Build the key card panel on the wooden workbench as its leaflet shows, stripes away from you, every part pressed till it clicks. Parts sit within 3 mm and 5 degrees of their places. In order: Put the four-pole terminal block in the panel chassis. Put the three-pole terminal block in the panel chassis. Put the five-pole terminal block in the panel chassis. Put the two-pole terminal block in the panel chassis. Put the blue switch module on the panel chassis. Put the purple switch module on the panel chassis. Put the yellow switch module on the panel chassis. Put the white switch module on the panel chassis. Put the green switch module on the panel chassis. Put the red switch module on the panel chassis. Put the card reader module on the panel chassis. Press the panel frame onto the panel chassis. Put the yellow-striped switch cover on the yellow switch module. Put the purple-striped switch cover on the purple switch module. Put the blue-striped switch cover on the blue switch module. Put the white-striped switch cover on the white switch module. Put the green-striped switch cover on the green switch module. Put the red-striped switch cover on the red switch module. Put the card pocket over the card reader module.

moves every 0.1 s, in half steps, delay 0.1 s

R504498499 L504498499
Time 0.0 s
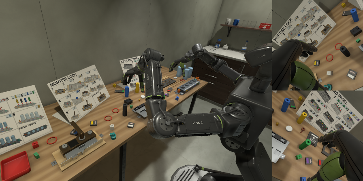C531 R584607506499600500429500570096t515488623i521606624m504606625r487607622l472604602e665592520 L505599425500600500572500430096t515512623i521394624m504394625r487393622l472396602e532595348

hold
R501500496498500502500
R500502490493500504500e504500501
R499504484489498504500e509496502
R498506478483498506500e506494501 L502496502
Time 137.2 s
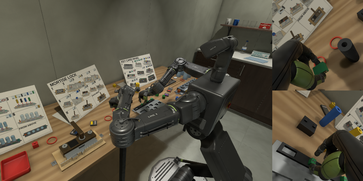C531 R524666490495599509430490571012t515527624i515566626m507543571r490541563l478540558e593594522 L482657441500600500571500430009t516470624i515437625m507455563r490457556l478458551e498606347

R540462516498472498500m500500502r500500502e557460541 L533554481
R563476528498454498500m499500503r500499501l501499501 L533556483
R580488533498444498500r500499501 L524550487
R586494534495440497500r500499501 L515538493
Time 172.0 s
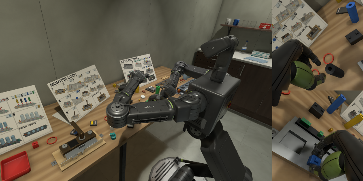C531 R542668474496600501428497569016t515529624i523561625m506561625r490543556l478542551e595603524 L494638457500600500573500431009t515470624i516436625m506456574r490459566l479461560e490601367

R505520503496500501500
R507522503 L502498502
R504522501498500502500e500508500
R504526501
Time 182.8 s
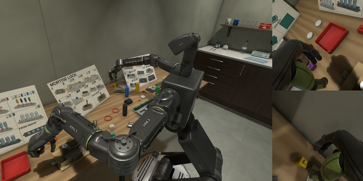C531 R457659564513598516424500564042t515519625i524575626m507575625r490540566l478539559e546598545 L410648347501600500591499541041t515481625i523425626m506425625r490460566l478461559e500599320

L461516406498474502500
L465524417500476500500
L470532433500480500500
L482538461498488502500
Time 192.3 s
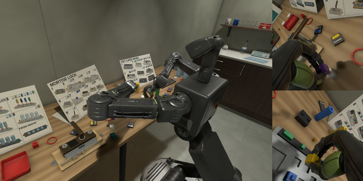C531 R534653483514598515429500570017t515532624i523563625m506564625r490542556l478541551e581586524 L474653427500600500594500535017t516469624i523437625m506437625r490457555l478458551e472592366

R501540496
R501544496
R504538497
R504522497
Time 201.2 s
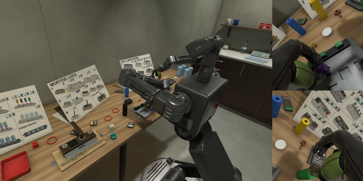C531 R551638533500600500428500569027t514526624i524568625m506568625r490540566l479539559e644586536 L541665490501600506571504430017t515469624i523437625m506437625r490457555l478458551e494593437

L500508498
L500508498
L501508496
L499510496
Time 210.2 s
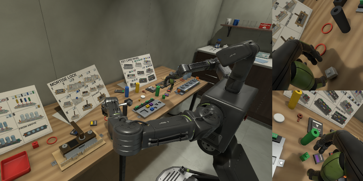C531 R576648519500600500459500591045t515517624i524577625m506577625r490540566l479539559e661589517 L473659423500600500532500405034t515477624i524429625m506428625r490460566l478461560e502593330

R496546531500552500500e448508504
R493540528500544500500e449512502
R490532522502534500500e453518501
R487522517502524500500e459516500
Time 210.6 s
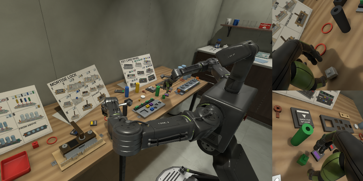C531 R574657526500600500492500600045t515517624i524577625m506577625r490540566l479539559e650592518 L473659423500600500532500405034t515477624i524429625m506428625r490460566l478461560e502593330

R490510510e475504499
R498502502500502500500e494498499
Re500502500
R502496500
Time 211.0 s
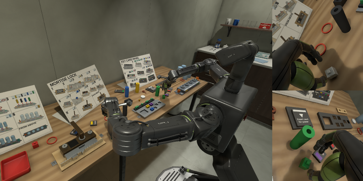C531 R573659527500600500497500600045t515517624i524577625m506577625r490540566l479539559e648593518 L473659423500600500532500405034t515477624i524429625m506428625r490460566l478461560e502593330

hold
R502502500 L502500500
R502510500 L502510502
R502520500 L503524504
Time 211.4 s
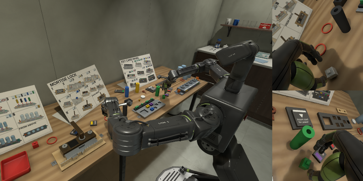C531 R572660527500600500497500600045t515517624i524577625m506577625r490540566l479539559e647593518 L473660423500600500532500405034t515477624i524429625m506428625r490460566l478461560e502593330

R502530502500498500500 L503534504
R502534502t500504500i500496500m500496500 L502536502
R502532500t500506500i500497500m500498500 L502534502
R502526500t500503500i500497500m500497500 L504532499
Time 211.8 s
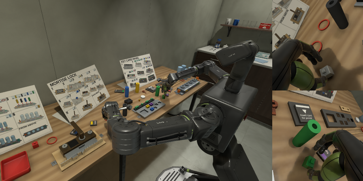C531 R572667527500600500496500600039t515520624i524574625m506574625r490540566l479539559e646597518 L473668424500600500532500405034t515477624i524429625m506428625r490460566l478461560e501595332

R502520500t500506500i500497500m500497500r500500499 L504524499
R502514500t500499500i500499500m500501500r500501500 L502514500
R502506500m500500501r500500501 L502506500
Ri500501500r500500501
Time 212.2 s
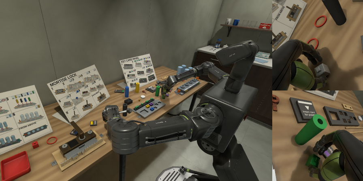C531 R572671527500600500496500600037t515522624i524573625m506574625r490540566l479539559e646599518 L473672424500600500532500405034t515477624i524429625m506428625r490460566l478461560e501596333

hold
Rt500505500i500494500m500494500 Lt500494500i500506500m500505500
Rt500511500i500488500m500488499 Lt500488500i500512500m500511500
Rt500511500m500492499 Lm500511500
Rt500503500i500494500m500494500 Lt500495499i500503499m500502499r500500499
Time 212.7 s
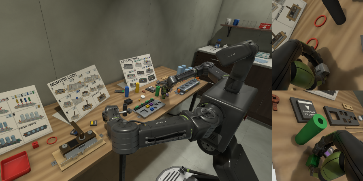C531 R572671527500600500496500600023t515527625i524565626m506565625r490540566l479539559e646599518 L473672424500600500532500405019t515471625i524437626m506436626r490460566l478461560e501596333

Rt500503499i499498499m500498499r500500499 Lt501488496i499504498m500503498r500500497l501499498
Rt501511497i499494498m500494498r500500497l500500498 Lt502480492i498508496m500506496
Rt502520494i498491497m500492496 Lt502480493i498510497m500508497r500500497l501499497
Rt502521493m500491496r500500497l501500497 Li498512496m499510496r500500497
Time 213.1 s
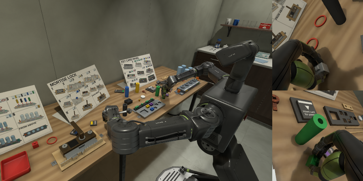C531 R572671527500600500496500600021t515528624i524564626m506564625r490540564l479539558e646599518 L473672424500600500532500405017t515468623i523436625m506436625r490460563l479460557e501596333

Rt502522493i498489496m499490496r500500497 Lr500500497l500500498
Rr500500497l501501498 Lr500500497l500500498
Rr500500497l500500498 Lr500500497l500500498
Rr500500497l500500498
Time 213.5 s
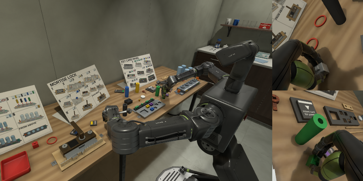C531 R572671527500600500496500600020t515528624i523564625m506564625r490540561l479540555e646599518 L473672424500600500532500405017t515468624i523437625m506436625r490460560l479460555e501596333

Lr500499497l500499498
Ri499489497r500501497l500501498
hold
Lr500499499l500499498
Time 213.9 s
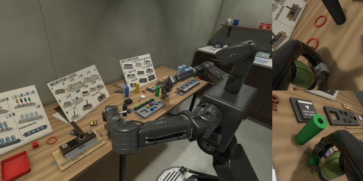C531 R572671527500600500496500600021t515528624i524564625m506564625r490541558l479541553e646599518 L473672424500600500532500405017t515468624i523437625m506436625r490459557l478459553e501596333

R504498501r499501499l500501499
hold
Lr499498499
Rr500501499l500500499
hold
R502490500 L502488500
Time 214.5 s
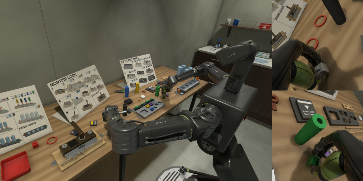C531 R573671528500600500496500600020t515528624i524564625m506564625r490542556l478542551e646599518 L473672424500600500532500405017t515468624i523437625m506436625r490457556l478458551e501596333

R502474500e498484498 L502470500
R503456505e506474499 L504448501e503484493
R505444513e514472499 L509430504e504476491
R510442531 L529432521500496500500
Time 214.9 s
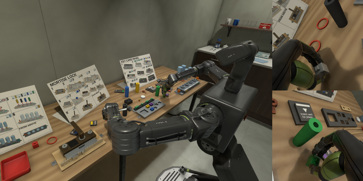C531 R573664529500600500496500600020t515528624i524564625m506564625r490542556l478541551e648594518 L473664424500600500532500405017t515468624i523437625m506436625r490457556l478458551e502593331

R516450550 L562454545498490500500
R517460556500498500500 L582470563498486500500
R513472546 L587482566500484500500
R509482527 L589490568500484500500e484478571
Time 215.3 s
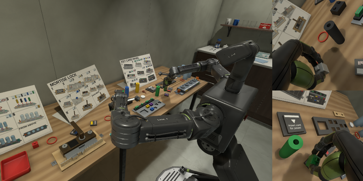C531 R576654539500600500495500600020t515528624i524564625m506564625r490542556l478541551e654591518 L487655434500600500539500408017t515468624i523437625m506436625r490457556l478458551e499589340

R504490509 L589494566500484500500e485480587
L589494566500484498500e488484594
L589494566500484498500e494490601
L591496565500484500500e502490610
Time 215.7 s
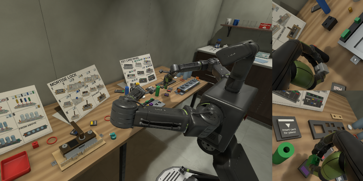C531 R576653541500600500495500600020t515528624i524564625m506564625r490542556l478541551e654591518 L506654449500600499550499413017t515468624i523437625m506436625r490457556l478458551e497586360

L591496567502484500500e511490616
L589498566502484500500e522494620
L586500564500484500500e530498616
Rt501521493r500501500 L589502566500484500500e540502618
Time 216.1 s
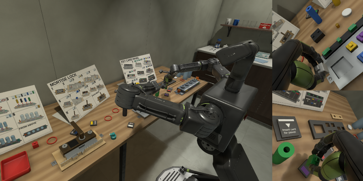C531 R576653541500600500495500600020t515528624i524564625m506564625r490542556l478541551e654591518 L526654464500600500560500420017t515468624i523437625m506436625r490457556l478458551e502584386

L586504564500484500500e549504612
L582512561500486500500e553512601
L572522555500488500500e555520589
L555530538502490500500
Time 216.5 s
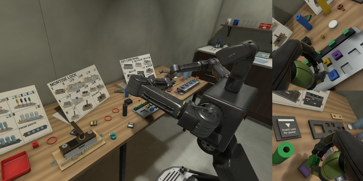C531 R577653541500600500495500600020t515528624i524564625m506564625r490543556l478541551e654591518 L545656479500600499569500428017t515468624i523437625m506436625r490457556l478458551e514586409

L526534515
L506530501
Lt501482494i499511497
hold
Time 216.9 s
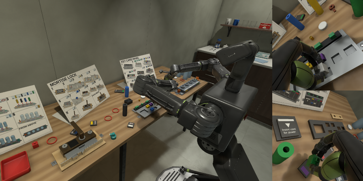C531 R576653541500600500495500600020t515528624i524564625m506564625r490543556l478541551e654591518 L550663483500600500571500430017t515468624i523437625m506436625r490457556l478458551e516591413

L500498498500500500500
L500498498
L499500496502498502500
L499502494505496503500
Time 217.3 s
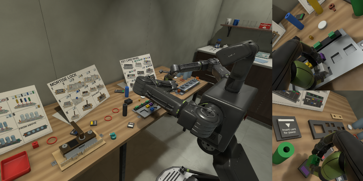C531 R577653541500600500495500600020t515528624i524564625m506564625r490543556l478541551e654591518 L550663483500600500572500430017t514468624i523437625m506436625r490457556l478458551e516591413

L501506494505494503500
L501508496
L500508498
L500510498
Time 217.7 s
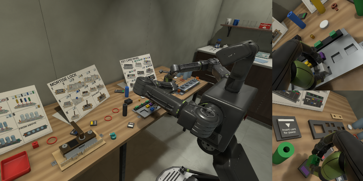C531 R577653541500600500495500600020t515528624i524564625m506564625r490543556l478541551e654591518 L550665482498600503574503433017t514468624i523437625m506436625r490457556l478458551e517592414

L502510498
L502508498
L500508498
L500508498
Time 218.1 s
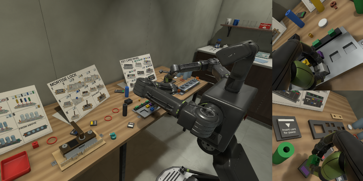C531 R577653541500600500495500600020t515528624i524564625m506564625r490543556l478541551e654591518 L550667483498600502574503433017t514468624i523437625m506436625r490457556l478458551e517594414

L499508496
L497510496
L497514496502500500500
L497514496
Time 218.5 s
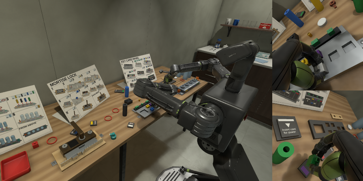C531 R577653541500600500495500600020t515528624i524564625m506564625r490543556l478541551e654591518 L550669483498600503574503432017t514469624i523437625m506437624r490457556l478458551e517595414

L497516495502500498500
R500498498 L497520495502500498500e500508500
L497522495502500498500t502480494m500508498
L497524495502500498500
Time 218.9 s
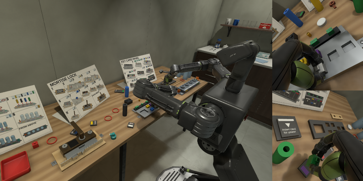C531 R577653541500600500495500600020t515528624i524564625m506564625r490543556l478541551e654591518 L550670483499600505573504432017t514469624i523438625m505437624r490457556l478458551e516596413

L497526495
L498500500500500500500
L500498498498500498500
hold
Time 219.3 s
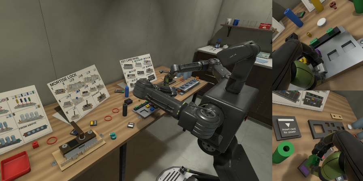C531 R577653541500600500495500600020t515528624i524564625m506564625r490543556l478541551e654591517 L550670483499600507573505432017t514470624i523438625m506438625r490457556l478458551e516596413

hold
Lt503479493m500507497
hold
hold
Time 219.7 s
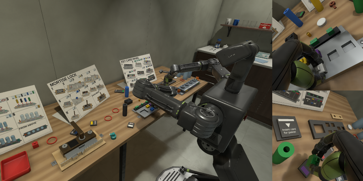C531 R577653541500600500495500600020t515528624i524564625m506564625r490543556l478541551e654591518 L550670483499600506573505432017t514470624i523438625m506438625r490457556l478458551e516596413

L499498496500500498500
L499496496
L500494498
hold
hold
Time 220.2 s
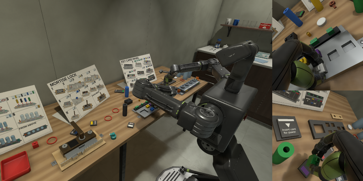C531 R577653541500600500495500600020t515528624i524564625m506564625r490543556l478541551e654591518 L550670482500600506573504432017t515470624i523438625m506437625r490457556l478458551e516596413

Lt501486496i499506498m500505498
Lt500497499i500501499m500501499
Lt500502500i500499500m500499500
Lt500504500i500497500m500497500
Lt500504500i500496500m500496500
hold
Li500497500r500501501l500501501
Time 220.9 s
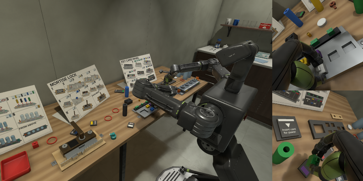C531 R577653541500600500495500600020t515528624i524564625m506564625r490543556l478541551e655591518 L550669483500600506573504432025t514474624i523434625m506434625r490457556l478458551e516595413

hold
R499492494 L499494496
R495476487500504500500 L499478496
R486464472500514500500 L498458492r500500501l501500501
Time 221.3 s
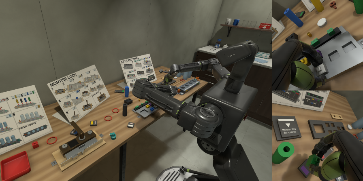C531 R576651540500600500496500600020t515528624i524564625m506564625r490543556l478541551e654590517 L550667482500600506573504432028t514475624i523432625m506433625r490458557l478459552e516594412

R472470440500528500500 L491446475r500502503l500500503
R460480414502540500500 L481442455498500500500r500501506l501501503e478456464
R453488401502546498500e392490483 L468444431m500499501r500500504l501503504e465454440
R451492398500548498500e386480472 L462450412496502499500r500500503l501502503e459462420
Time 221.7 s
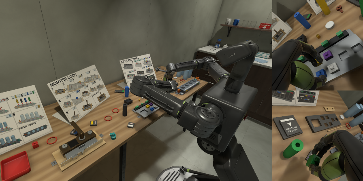C531 R568647524500600500523500597020t515528624i524564625m506564625r490543556l478541551e637588516 L545655473500600505573504432028t514475624i523432625m506432625r490459562l478461555e510586403

R453496399500550500500e385466458 L460454404r500500502l501501503e459468408
R453500401500550500500e389458445 L460454404496500501500t501500500r500500502e464470403
R456510403500548498500e393464436 L463456406496502501500r500500502e471474396
R460524412500544500500e406490439 L463458408496502499500r500500502l500500501e475478389
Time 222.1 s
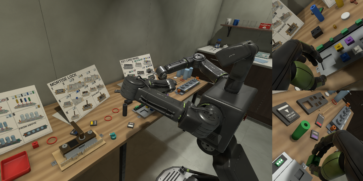C531 R558648502500600500557500582020t515528624i524564625m506564625r490543556l478541551e612580504 L536646453500600503573502431028t515475624i523432625m506432626r490459564l479462558e502579382

R471546437500532500500e432524459 L464460413e484484389
R484562462498518500500e457542478 L468464425496500501500l500499501
R495558485 L479472445
R502540500 L489480466496502501500
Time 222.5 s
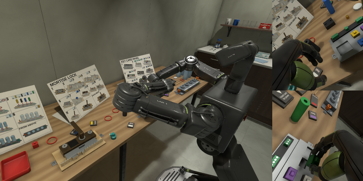C531 R553659492500600500570500572020t515528624i524564625m506564625r490543556l478541551e602586499 L529639436501600501572501431028t515475624i523432625m506432626r490459566l479461559e499577360

R504518501500500500500 L496490482
Rt503521493i498488496
R502498500
hold
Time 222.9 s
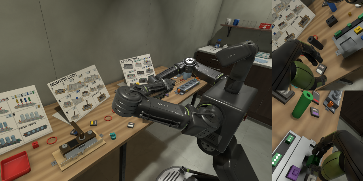C531 R553662493501600500570500572020t515528624i523564625m506564625r490543556l478541551e601588498 L528637434501600500572500430028t515475624i523432625m506432626r490459566l479461559e499577356

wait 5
R502498502
R503502504
R503506505500498500500
R502508508
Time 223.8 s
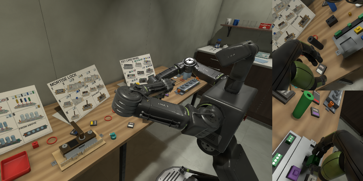C531 R553663493501600500570500572020t515528624i523564625m506564625r490543556l478541551e601588499 L528638434500600500572500430028t515475624i523432625m506432626r490459566l479461559e499577357

R501508506
R503508504
R504508501
R502508500t501521494
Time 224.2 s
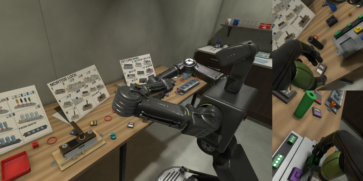C531 R553665494501600500569499572020t515528624i523564625m506564625r490543556l478541551e601590499 L528638434500600500572500430028t515475624i523432625m506432626r490459566l479461559e499577357

R502508500
R502508500
R504508499
R504508499500500502500
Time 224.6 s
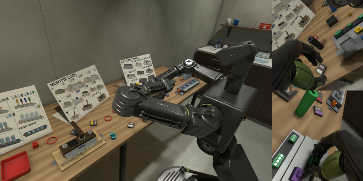C531 R553667494501600500569500572020t514528624i523564625m506564625r490543556l478541551e601591499 L528638434500600500572500430028t515475624i523432625m506432626r490459566l479461559e499577357

R504512499
R504514499502498502500
R504514499502498502500
R504518499502500502500
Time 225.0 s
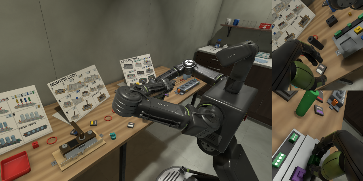C531 R553668494499600502569499573020t515528624i523563625m506564625r490543556l478541551e601592499 L528637434500600500572500430028t515475624i523432625m506432626r490459566l479461559e499577357

R506520499
R506522499500500502500t502521493i499489497m500492498
R504522499501500504500
R504524497m500490497
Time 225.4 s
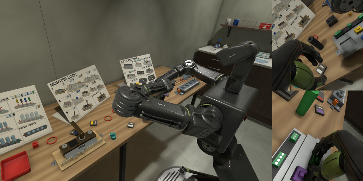C531 R553670494497600503569500572020t514528624i523563625m506564625r490543556l478541551e601592499 L528638434500600500572500430028t515475624i523432625m506432626r490459566l479461559e499577357

R504528499500500502500
R502498502
R502498500
hold
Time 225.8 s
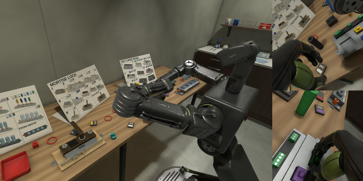C531 R553669494496600504569500572020t515528624i524563625m506564625r490543556l478541551e602592499 L528638434501600500572500430028t515475624i523432625m506432626r490459566l479461559e499577357

hold
hold
hold
R502498498
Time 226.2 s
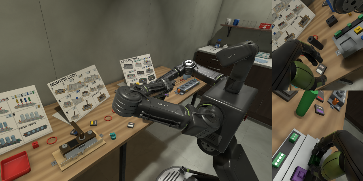C531 R553669494496600504569500572020t514528624i524563625m506564625r490543556l478541551e602592499 L528637434500600500572500430028t515475624i523432625m506432626r490459566l479461559e499577357

R504496497
hold
R502496500
hold
hold
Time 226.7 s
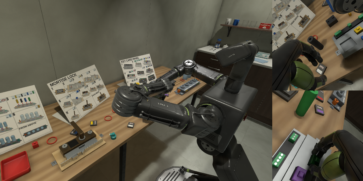C531 R553669494496600504569500572021t515527624i524564626m506564625r490543556l478541551e602592500 L528637434500600500572500430028t515475624i523432625m506432626r490459566l479461559e499577357

Rt502516496i499492498m500492497
Rt501505499i500497499m500497499
Rt500499500i500501500m500501500
Rt500497500i500503500m500503500
Rt500495500i500505500m500505500
hold
Rt500499500i500504500m500503500r500499502l500499501
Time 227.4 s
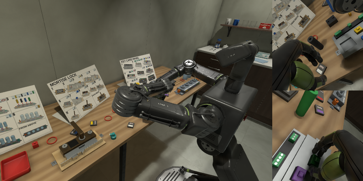C531 R553669494496600504569500572031t515523624i524569626m506569626r490543556l478541551e602592500 L528638434500600500572500430028t515475624i523432625m506432626r490459566l479461559e499577357

Rr500498504l501497503
R504496499r500499503l501498505
R504484499r500499506
R504470499t500495501i500505500m500506500
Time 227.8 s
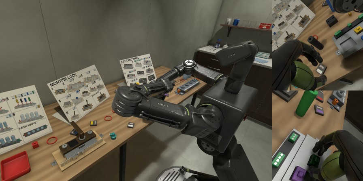C531 R553668494496600504569500572032t515523624i524571626m506570626r490541561l479539555e602591500 L528638434501600500572500430028t515475624i523432625m506432626r490459566l479461559e499577357

R509458502500500498500t500484501i500516500m500516500r500499505l500500502
R518448509t500485500r500500502
R533450514497500496500r500500502l500500502e529460514
R542456518495500495500e533444510
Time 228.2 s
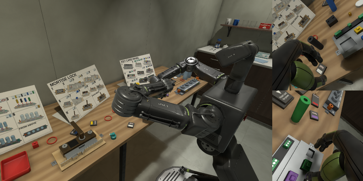C531 R557658496498600503569499572062t515508625i524586626m507585626r490540565l478539557e606584502 L528638434501600500572500430028t515475624i523432625m506432626r490459566l479461559e499577357

R538468517l501500502e527450505
R529476512497502496500e520460500
R515486505e507476496
hold
